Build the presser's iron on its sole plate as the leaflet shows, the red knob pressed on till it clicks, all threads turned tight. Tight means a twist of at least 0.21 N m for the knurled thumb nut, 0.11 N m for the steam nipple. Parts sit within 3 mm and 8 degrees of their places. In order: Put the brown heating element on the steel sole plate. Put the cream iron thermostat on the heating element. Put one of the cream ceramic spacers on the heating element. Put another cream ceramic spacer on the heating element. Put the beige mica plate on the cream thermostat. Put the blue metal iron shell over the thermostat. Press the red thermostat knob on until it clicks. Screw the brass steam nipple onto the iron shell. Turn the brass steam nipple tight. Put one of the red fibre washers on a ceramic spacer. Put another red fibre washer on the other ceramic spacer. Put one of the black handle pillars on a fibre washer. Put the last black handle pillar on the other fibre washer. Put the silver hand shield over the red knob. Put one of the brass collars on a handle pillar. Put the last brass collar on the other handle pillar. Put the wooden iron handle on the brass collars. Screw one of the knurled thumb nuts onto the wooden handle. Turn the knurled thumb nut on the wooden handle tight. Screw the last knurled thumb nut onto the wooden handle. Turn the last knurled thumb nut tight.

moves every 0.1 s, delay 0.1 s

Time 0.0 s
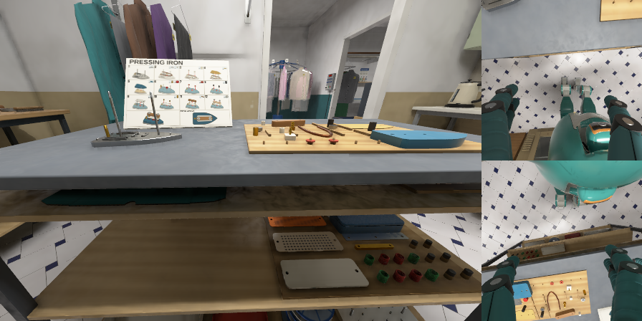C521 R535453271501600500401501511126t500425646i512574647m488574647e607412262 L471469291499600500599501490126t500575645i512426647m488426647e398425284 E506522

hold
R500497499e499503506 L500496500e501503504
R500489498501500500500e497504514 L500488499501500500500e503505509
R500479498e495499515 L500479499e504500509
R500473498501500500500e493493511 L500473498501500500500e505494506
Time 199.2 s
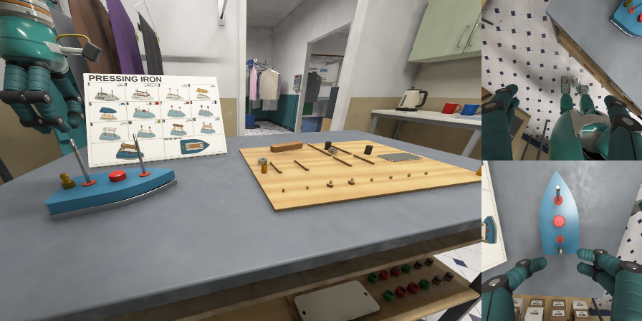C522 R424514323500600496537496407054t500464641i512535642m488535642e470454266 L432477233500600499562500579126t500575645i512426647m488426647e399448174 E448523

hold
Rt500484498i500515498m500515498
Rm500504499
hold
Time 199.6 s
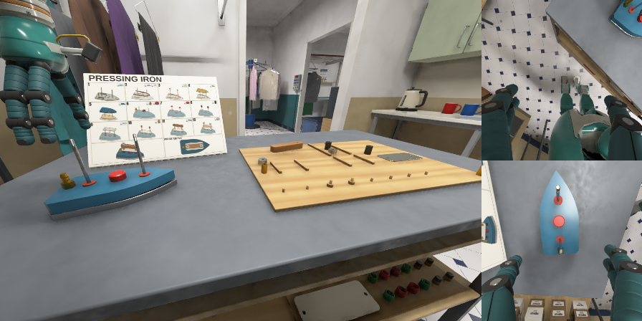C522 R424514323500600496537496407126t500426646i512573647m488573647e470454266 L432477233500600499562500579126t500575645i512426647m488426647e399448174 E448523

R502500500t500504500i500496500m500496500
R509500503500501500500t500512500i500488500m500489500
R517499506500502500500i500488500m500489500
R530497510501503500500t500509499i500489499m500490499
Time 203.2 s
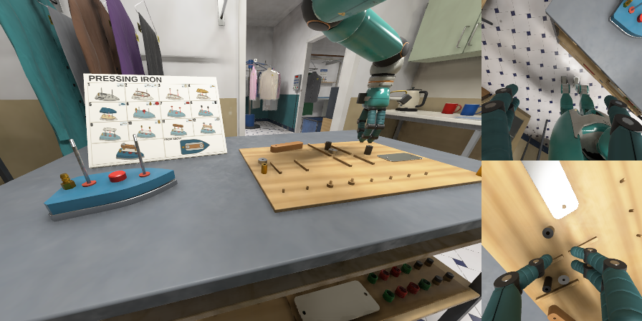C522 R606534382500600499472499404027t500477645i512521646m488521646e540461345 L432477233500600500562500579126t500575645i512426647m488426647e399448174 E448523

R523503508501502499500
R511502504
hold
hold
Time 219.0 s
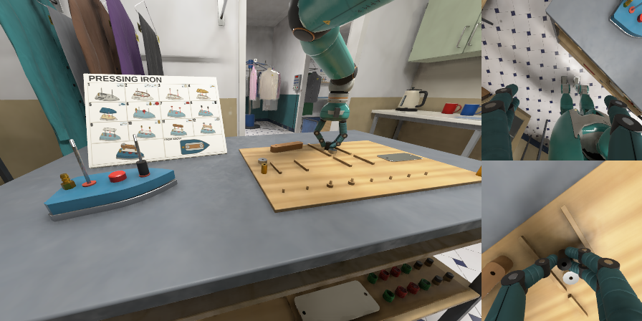C522 R584545396500600500594500467010t500486644i512513646m488514646e535466344 L432477233500600499562500579126t500575645i512426647m488426647e399448174 E448523

hold
hold
R500491500
R498482499
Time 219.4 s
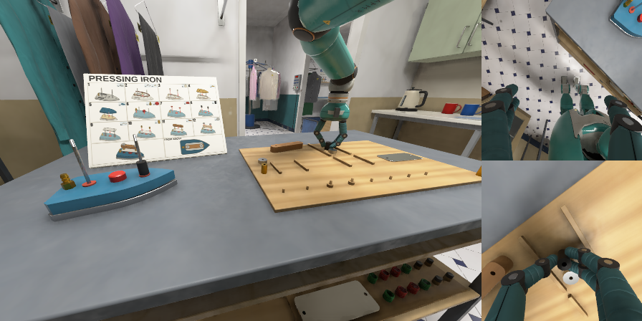C522 R584544397500600500594500467009t500487644i512513646m488513646e534465344 L432477233500600499562500579126t500575645i512426647m488426647e399448174 E448523

R487476494500502500500
R474474488500504500500
R462479482499506500500
R454487478499507500500
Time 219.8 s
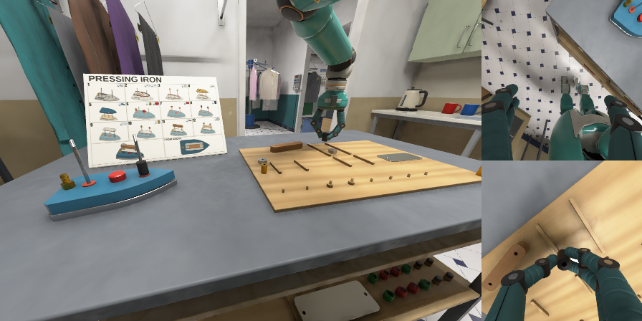C522 R576534393500600500593500463009t500487644i512513646m488513646e527458342 L432477233500600499562500579126t500575645i512426647m488426647e399448174 E448523

R450491477499507500500
R450491477499507500500
R450491477499508500500
R450490477499508499500
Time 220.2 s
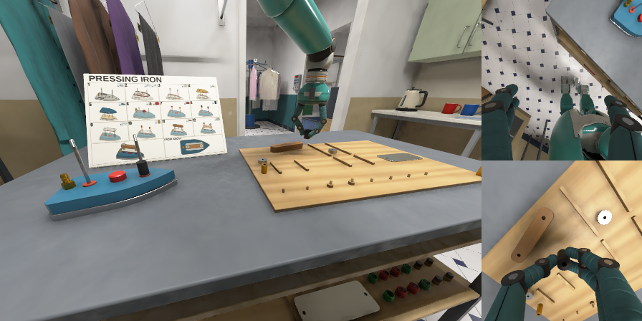C522 R555530383500600500588500453009t500487644i512513646m488513646e508452332 L432477233500600499561500579126t500575645i512426647m488426647e399448174 E448523

R450490477499507499500
R450491477499507500500
R450491477499508500500
R450491477499508500500
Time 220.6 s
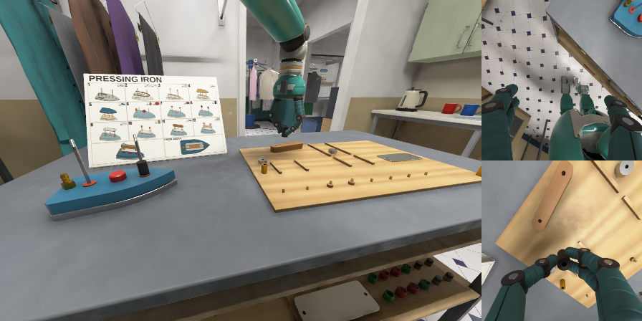C522 R533526373501600499582499443009t500487644i512513646m488513646e491448317 L432477233500600499562500579126t500575645i512426647m488426647e399448174 E448523

R450491477499507500500e477493462
R450491477499507500500
R451490477499507500500
R451491476499507500500
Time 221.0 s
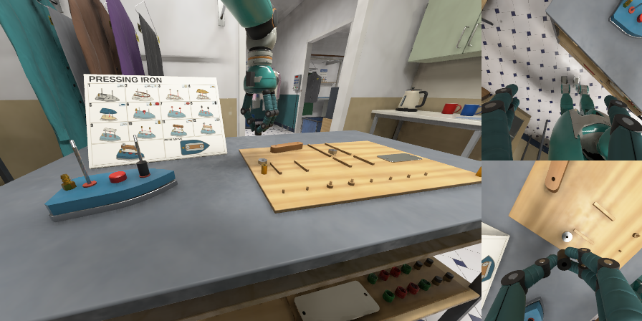C522 R511522363501600499575498434009t500487644i512513646m488513646e481446300 L432477233500600499562500579126t500575645i512426647m488426647e399448174 E448523

R450490477499508500500
R450491477499508500500
R450491477500507500500
R450490477500507500500
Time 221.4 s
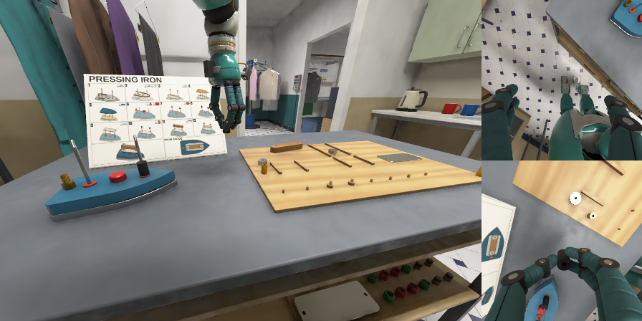C522 R487517351502600498566498425009t500487644i512513646m488513646e473447280 L432477233500600499562500579126t500575645i512426647m488426647e399449174 E448523

R450490477499508500500
R450491477499508500500e497500477
R450492477499508500500e498500479
R450492476499507500500e498502483
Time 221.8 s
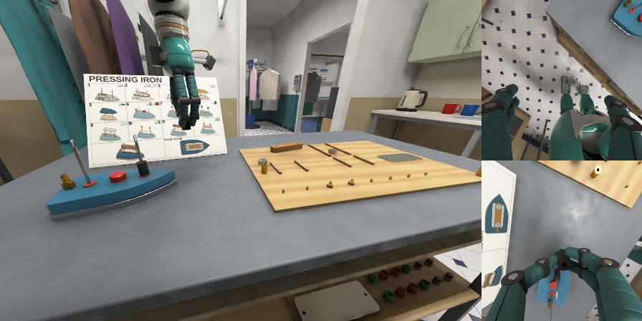C522 R467514343502600497558497419009t500487644i512513646m488513646e472448271 L432477233500600499562500579126t500575645i512426647m488426647e399449174 E448523

R450494477500507500500e498504486
R450496477500508501500
R450498477499508501500
R450499477499508500500
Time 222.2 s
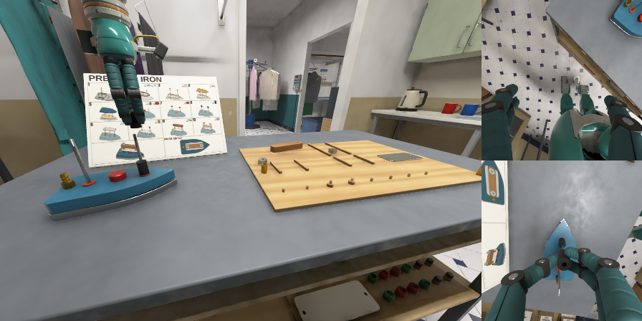C522 R445511332502600497549496413009t500487644i512513646m488513646e471449265 L432477233500600499561500579126t500575645i512426647m488426647e399448174 E448523

R452500478500508500500
R456500480500507501500
R467500485499505501500
R478500490499503501500
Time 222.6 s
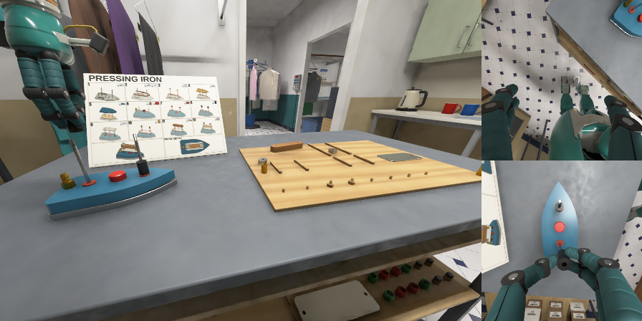C522 R426511323502600496539496408009t500487644i512513646m488513646e470452266 L432477233500600499561500579126t500575645i512426647m488426647e399448174 E448523

R489500495500502501500
hold
hold
hold
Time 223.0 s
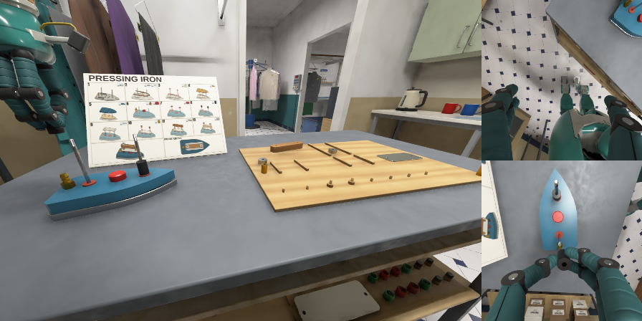C522 R421511321501600496537496407009t500487644i512513646m488513646e470453267 L432477233500600500562500579126t500575645i512426647m488426647e399448174 E448523

R501501501
R502502502
R503502503
R504502503
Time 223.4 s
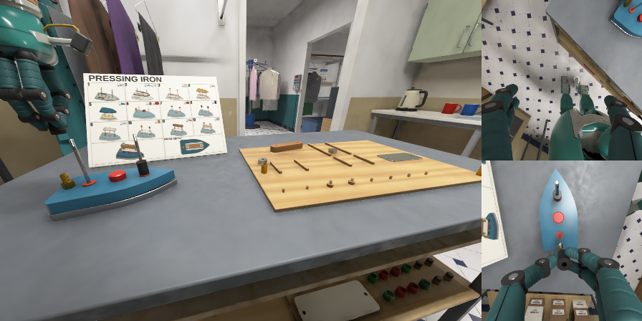C522 R422512322501600496537496407009t500487644i512513646m488513646e470453267 L432477233500600499562500579126t500575645i512426647m488426647e399448174 E448523

R504502503
R503503503
R503503503
R502504502
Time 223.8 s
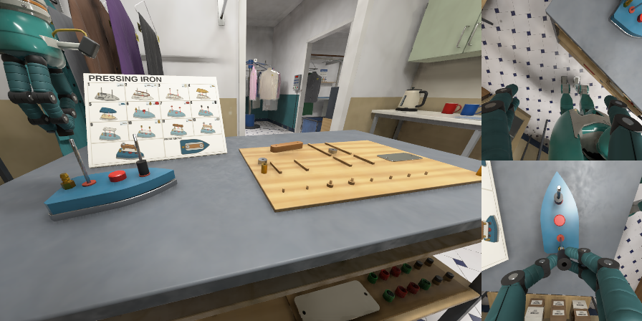C522 R423513323501600496537496407009t500487644i512513646m488513646e470454267 L432477233500600499561500579126t500575645i512426647m488426647e399448174 E448523

R501505501
R500506500i500495498m500492497
R500505500
R500505500
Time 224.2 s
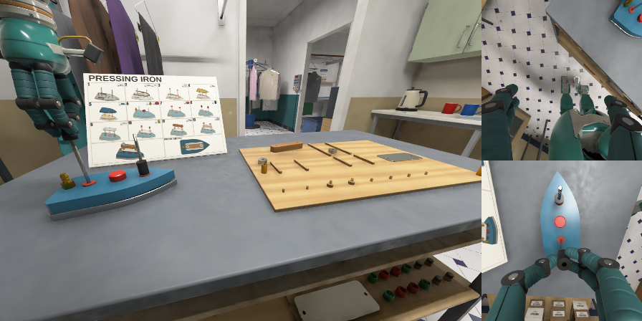C522 R424515323501600496537496407009t500487644i512513646m488513646e470455267 L432477233500600499561500579126t500575645i512426647m488426647e399448174 E448523

R500504500
Rt500504498i500497499m500495498
R500500500499500501500
hold
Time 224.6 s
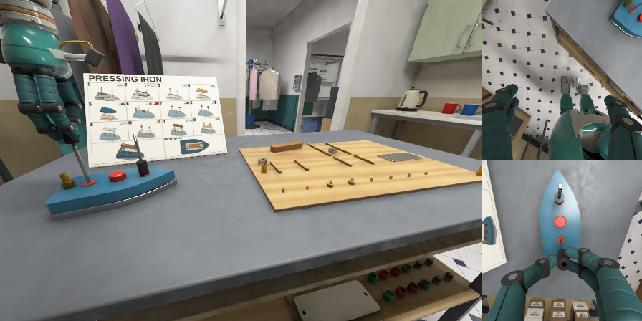C522 R424516323501600496537496407010t500486644i512513646m488513646e470455267 L432477233500600499562500579126t500575645i512426647m488426647e399448174 E448523

R500500500500500500500
R500503500
R500510500
R500519500
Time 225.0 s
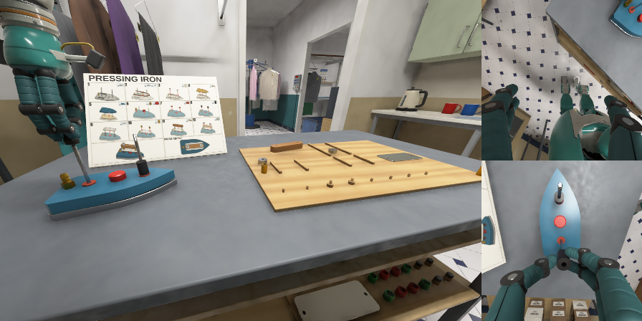C522 R424517323500600495537495407010t500486644i512513646m488513646e470456267 L432477233500600500562500579126t500575645i512426647m488426647e399448174 E448523

R500527500
R500531500e499512502
R500532500
R500527500
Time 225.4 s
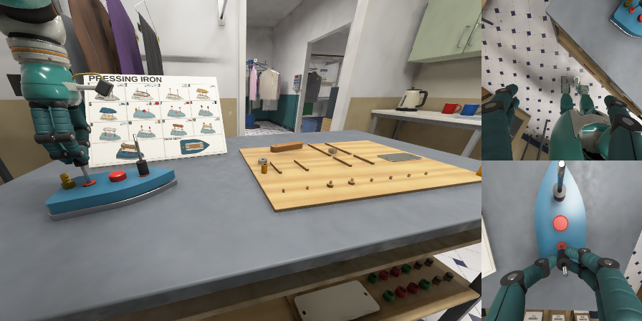C522 R424529323500600495537495407010t500486644i512513646m488513646e470460268 L432477233500600500562500579126t500575645i512426647m488426647e399448174 E448523

R500523500
R499513500t500502500i500499500m500498500
R500506500t500501500i500499500m500499500
R500501500t500499500i500501500m500501500
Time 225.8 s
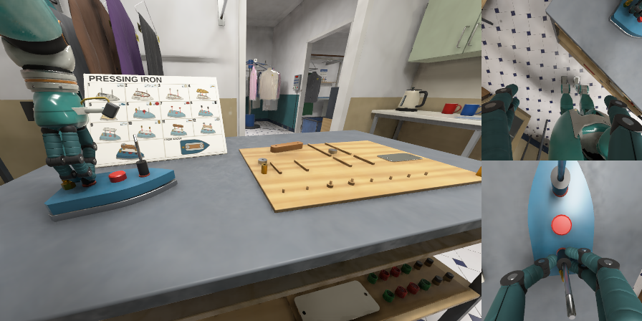C522 R424537323500600495537495407011t500485644i512513646m488514646e469465268 L432477233500600499562500579126t500575645i512426647m488426647e399448174 E448523

Rt500497500i500503500m500503500
Rt500496500i500504500m500504500
Ri500504500
Rt500497500i500504500m500503500
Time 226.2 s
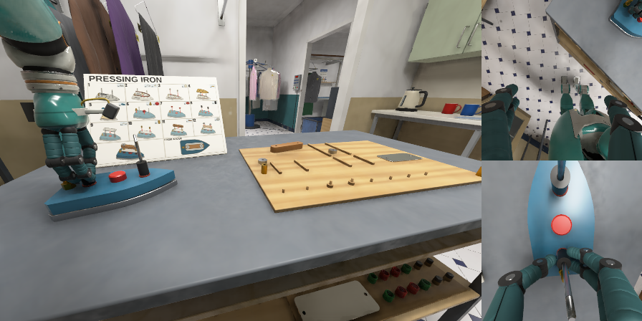C522 R424537323500600495537495407018t500482645i512517646m488517646e469465268 L432477233500600499562500579126t500575645i512426647m488426647e399448174 E448523

Rt500497500i500503500m500503500
Ri500503500m500503500
Rt500498501
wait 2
R500494500
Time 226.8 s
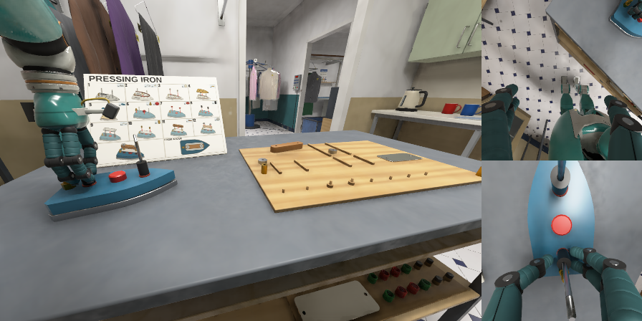C522 R424537323500600495537495407025t500478645i512521646m488520646e469465268 L432477233500600499562500579126t500575645i512426647m488426647e399448174 E448523

R500486500
R500475500
R500467500
R500463500
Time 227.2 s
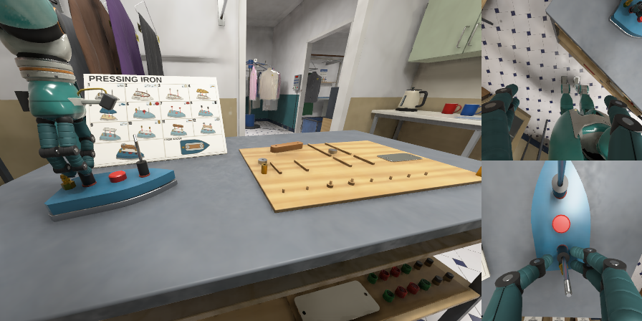C522 R424531323500600495537495407025t500478646i512521646m488521646e469463268 L432477233500600499562500579126t500575645i512426647m488426647e399448174 E448523

R500465500
R500473500
R500482500
R500491500
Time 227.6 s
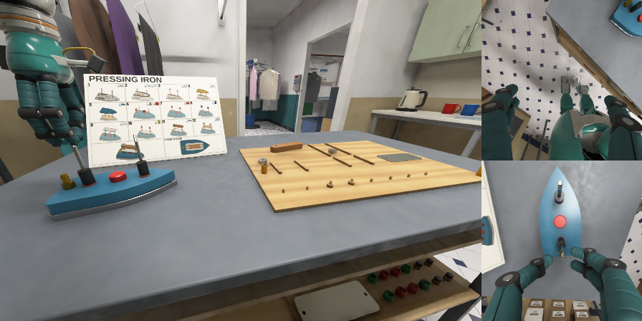C522 R424517323500600495537496407025t500478646i512521646m488521646e470456267 L432477233500600499562500579126t500575645i512426647m488426647e399448174 E448523

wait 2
Rt500499500m500501500
Rt500492503i500508503m500508503
Rt500479505i500525505m500525505
Rt500459503i500537503m500537503
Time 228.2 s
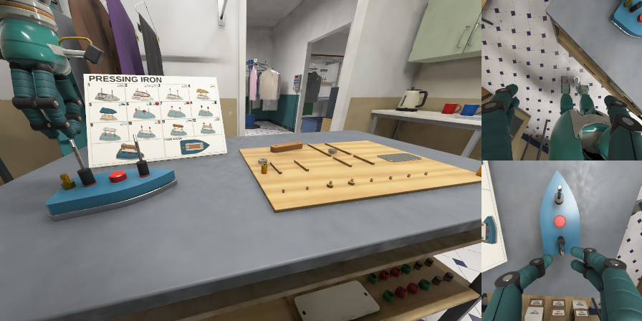C522 R424515323500600495537495407029t500476646i512522647m488522647e470455268 L432477233500600499562500579126t500575645i512426647m488426647e399448174 E448523

Rt500456497i500544497m500543497
Rm500531495
Rm500518496
Rt500494498
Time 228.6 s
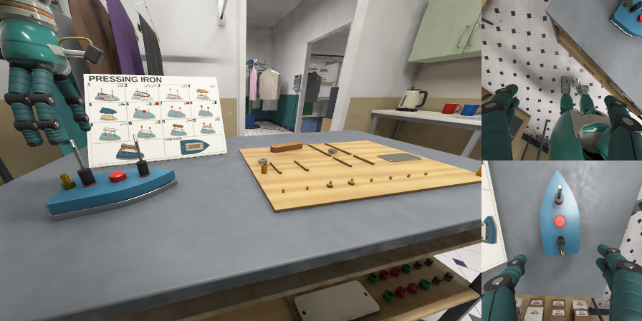C522 R424515323500600495537495407124t500429647i512570648m488570648e470455268 L432477233500600499562500579126t500575645i512426647m488426647e399448174 E448523

Rt500497499
hold
R501500500t500505500i500496500m500496500
R508500502t500513500i500488500m500488500
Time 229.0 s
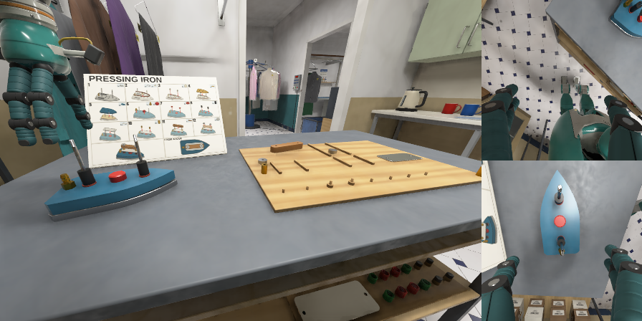C522 R424515323500600495537495407126t500425645i512573647m488574647e470455268 L432477233500600499562500579126t500575645i512426647m488426647e399448174 E448523

R517500504t500512500i500488500m500488500
R530499508500501500500t500510500i500489500m500489500
R542499511t500507500i500489500m500489500e501491487
R549500512500501500500t500505500i500489500m500489500
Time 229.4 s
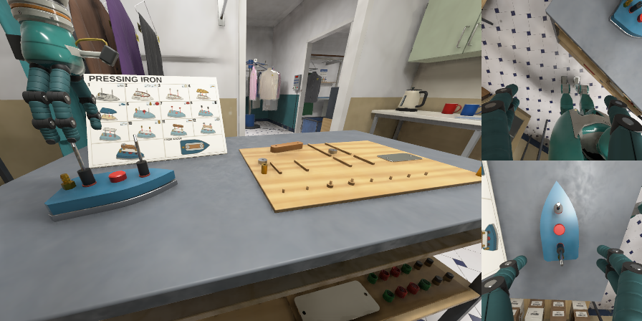C522 R431515325500600495537496407105t500438646i512560647m488561647e470454264 L432477233500600499562500579126t500575645i512426647m488426647e399448174 E448523

R552500513500502499500t500505500i500489500m500489500
R552501513501502499500t500506500i500489497m500489499
R553504513t500507500i500489493m500489494
R553505513500501499500t500508500i500493495m500489491
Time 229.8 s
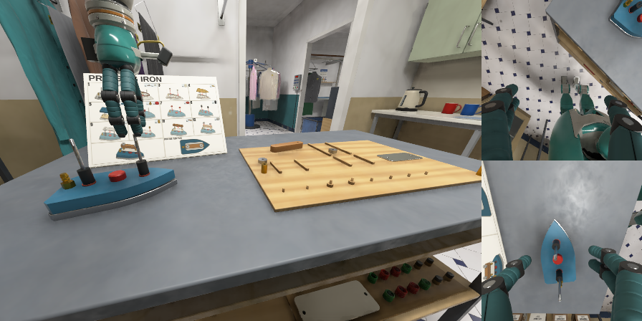C522 R453515331500600496535496406085t500445646i512547646m488548647e471451261 L432476233500600500561500579126t500575645i512426647m488426647e399448174 E448523

R552505514t500509498i500495493m500495493
R552506514501501500500t500509495m500498496e502494514
R552507513501502500500t500509491m500500498e502494517
R552507513t500503500i500498499m500498499e502495522
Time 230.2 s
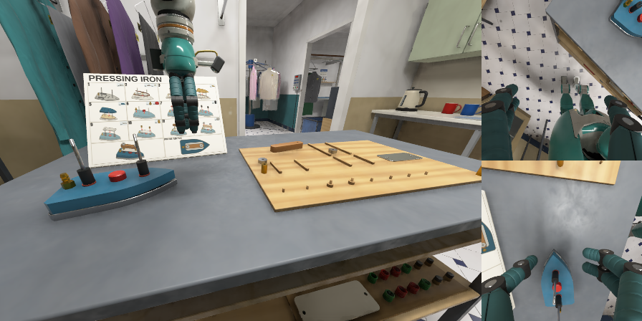C522 R476517337499600496533497406064t500456644i512537638m488537638e471449265 L432477233500600499561500579126t500575645i512426647m488426647e399448174 E448523

R553509513500501499500t500503504i500496499m500496499
R552505514501501499500t500501498i500501500m500500499
R552506513501502499500t500502497i500499500m500499500
R552507513t500505496i500498500m500498500
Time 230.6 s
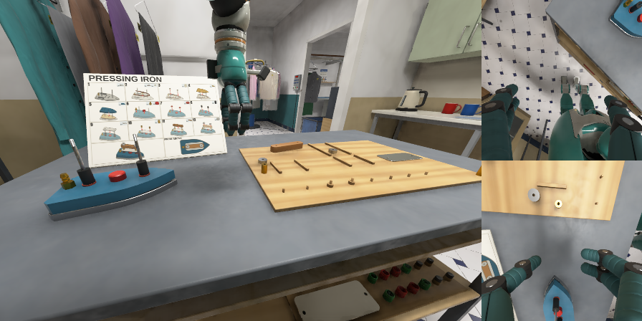C522 R499520342499600497531497405057t500461643i512535637m488535637e472447276 L432477233500600500561500579126t500575645i512426647m488426647e399448174 E448523

R552507514500501500500t500500496i500501500m500502500
R553507514500501500500m500502500
R553506513501502499500e518498542
R552506513e521498541
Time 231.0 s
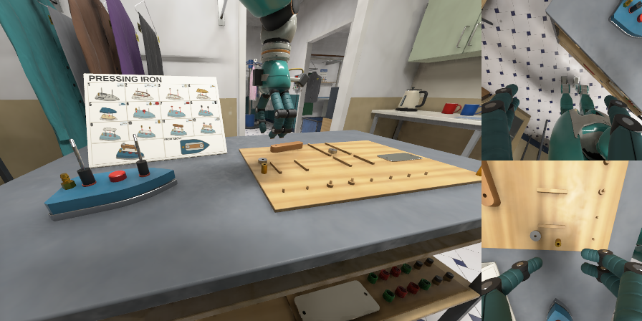C522 R522523348499600497529497404056t500463637i512535637m488536637e477447293 L432477233500600500562500579126t500575645i512426647m488426647e399448174 E448523

R552507513
R552507513500501500500
R552507513501502500500
R553506514501502500500
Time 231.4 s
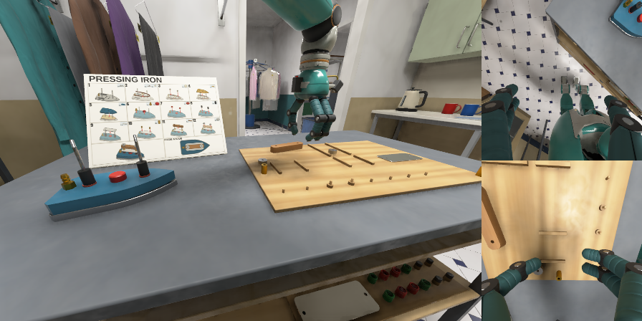C522 R548526354499600497527498404057t500462636i512536637m488537637e491448316 L432477233500600500562500579126t500575645i512426647m488426647e399449174 E448523

R553506514
R553506513501501499500
R552507513501502499500
R552507513
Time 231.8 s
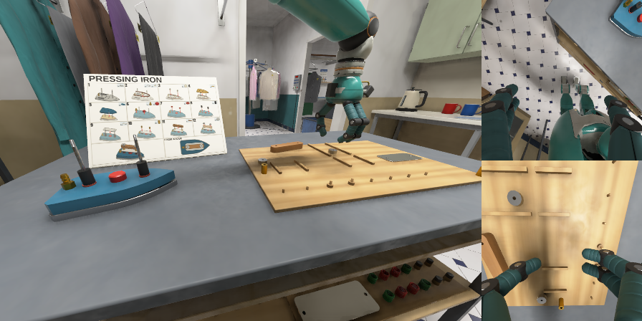C522 R571529360500600498525499403057t500462636i512536637m488537637e508451332 L432477233500600500562500579126t500575645i512426647m488426647e399448174 E448523

R552507513501501500500
R552506513501501500500
R552506513501502500500
R552506513
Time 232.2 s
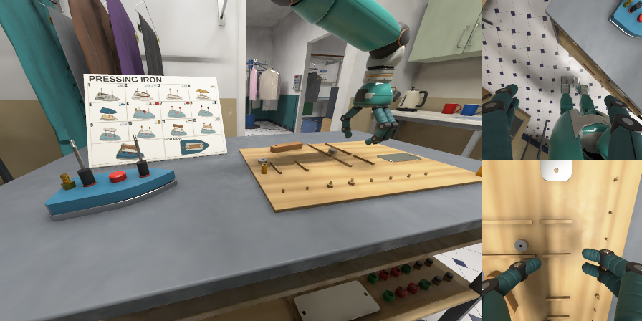C522 R594532366499600499524499403057t500462636i512536637m488537637e529456342 L432477233500600500562500579126t500575645i512426647m488426647e399448174 E448523

R552507513501501499500
R552507513501501499500
R552506513501502500500
R549506512
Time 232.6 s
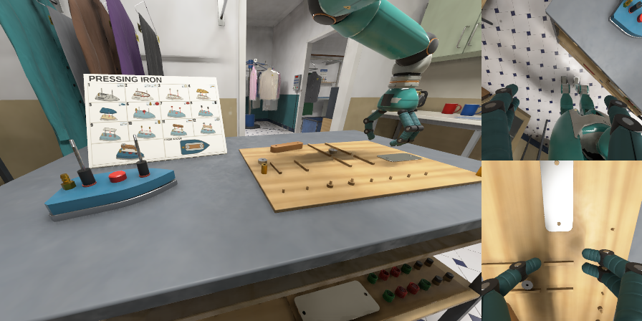C522 R614535371500600499522499402057t500462636i512536637m488537637e546459345 L432477233500600500562500579126t500575645i512426647m488426647e399448174 E448523

R545506511501501500500
R534504509501501499500
R523502506
R510501503
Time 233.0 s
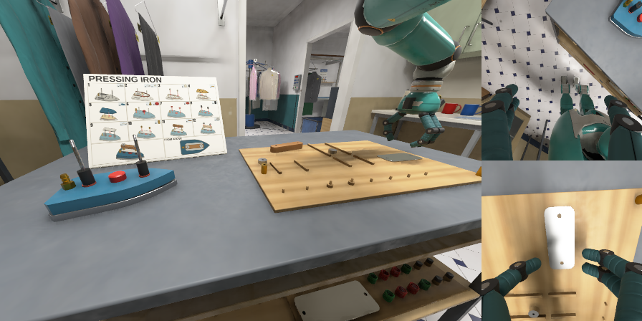C522 R633537376499600499520499402057t500462636i512536637m488537637e567463344 L432477233500600500562500579126t500575645i512426647m488426647e399448174 E448523

hold
R500501500
hold
R500500500
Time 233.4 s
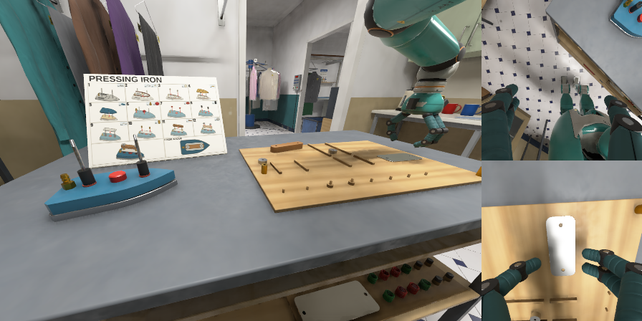C522 R636537376500600500520500402057t500462636i512536637m488537637e570464343 L432477233500600499561500579126t500575645i512426647m488426647e399448174 E448523

R499501500
R498508500
R498516500
R498522500
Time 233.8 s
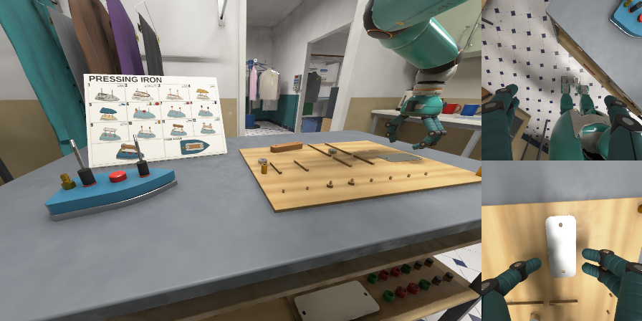C522 R635541376500600500520500402057t500462636i512536637m488537637e570466343 L432477233500600500562500579126t500575645i512426647m488426647e399448174 E448523

R498523500
R499519500
R500513500t500502498i500498497m500498497e500511500
R500508500t500502500i500499500m500498500e499510500
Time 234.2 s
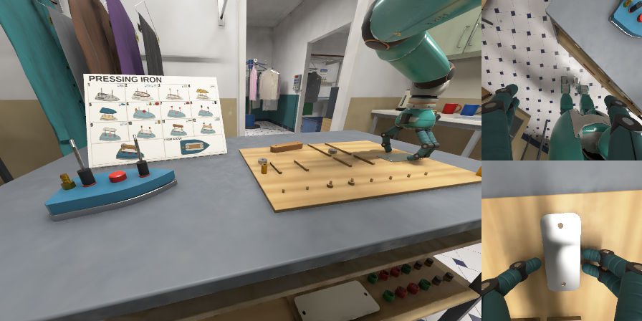C522 R635549376500600500520500402056t500462636i512536636m488536636e570470343 L432477233500600500562500579126t500575645i512426647m488426647e399448174 E448523

R500505500t500506499i500496500m500496500e498509500
R500505499t500511498i500493499m500493499e499510501
R499507499t500516495i500488497m500488497e498510501
Rt500513495i500489497m500489497
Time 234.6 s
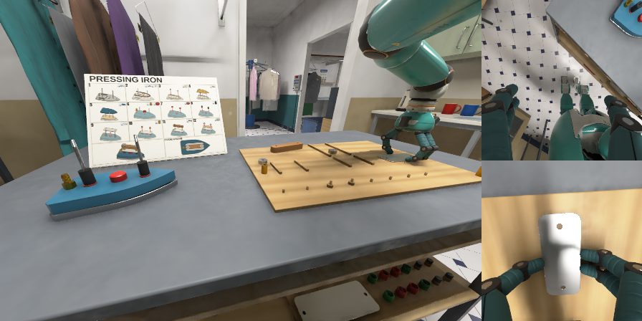C522 R635550376500600500520500402046t500469633i512532635m488532635e570474344 L432477233500600499561500579126t500575645i512426647m488426647e399449174 E448523

R499506501t500508497i500493498m500493498
hold
Rt500510496i500493497m500493497
hold
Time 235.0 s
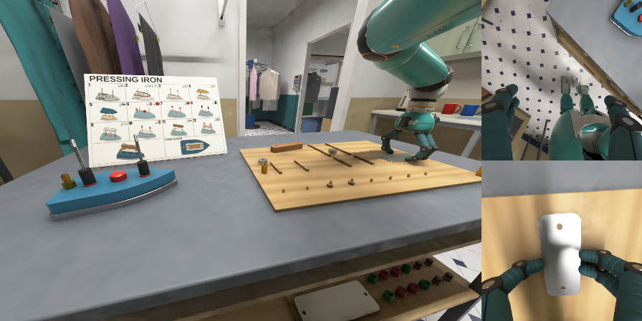C522 R635550376500600500520500402047t500467633i512531634m488531634e570474344 L432477233500600500562500579126t500575645i512426647m488426647e399448174 E448523

Rt500512495i500492497m500492497
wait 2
R499501501t500513495i500490497m500490497
R499497501e499502501
R499492501e497502501
R500488499e497500501
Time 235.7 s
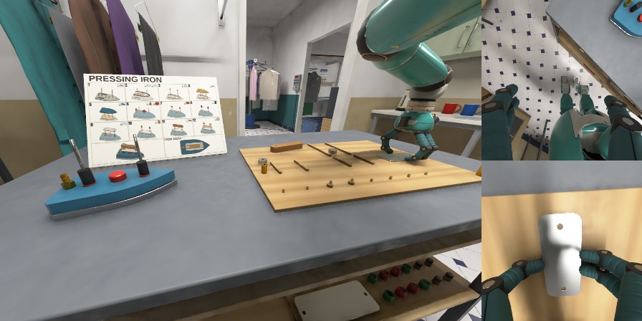C522 R635550376500600500520500402047t500468632i512532633m488532633e569474344 L432477233500600499562500579126t500575645i512426647m488426647e399448174 E448523

R500485499
R500484500
R500490501
R500497500
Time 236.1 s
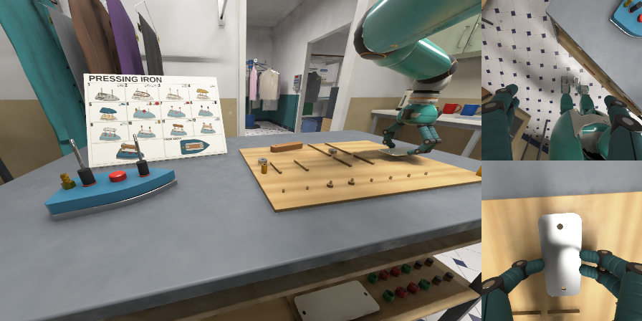C522 R634544376500600500520500402047t500468632i512532633m488532633e568473344 L432477233500600500561500579126t500575645i512426647m488426647e399448174 E448523

hold
hold
R500491500
R498483499
R488478496500499500500
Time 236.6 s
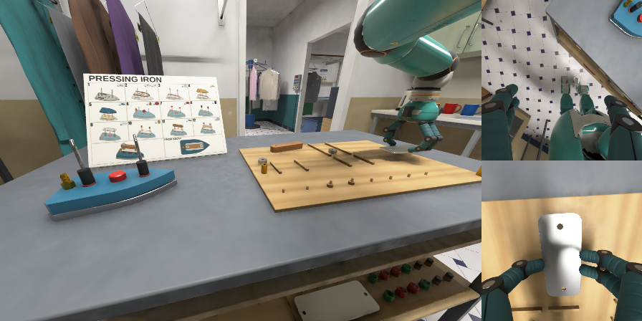C522 R634541376500600500520500402047t500468632i512532633m488532633e568472344 L432477233500600499562500579126t500575645i512426647m488426647e399448174 E448523

R474478494
R460483491
R452490488499499500500
R448494487499498500500
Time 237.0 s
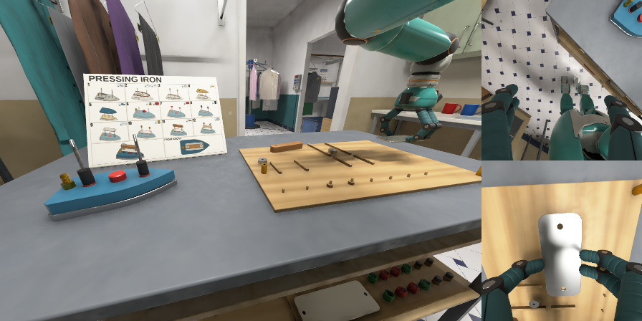C522 R624533374500600500521500402047t500468632i512532633m488532633e555466345 L432477233500600499562500579126t500575645i512426647m488426647e399448174 E448523

R448495487
R448495488499499500500
R448495488499498501500
R448495487e451498484
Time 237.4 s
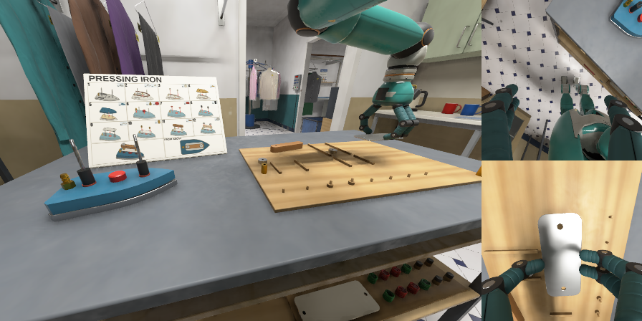C522 R602530368501600500523500403047t500468632i512532633m488532633e531463343 L432477233500600499562500579126t500575645i512426647m488426647e399448174 E448523

R448494487499499500500e452498480
R448495487499499500500
R448494487499499500500
R449495487499498500500
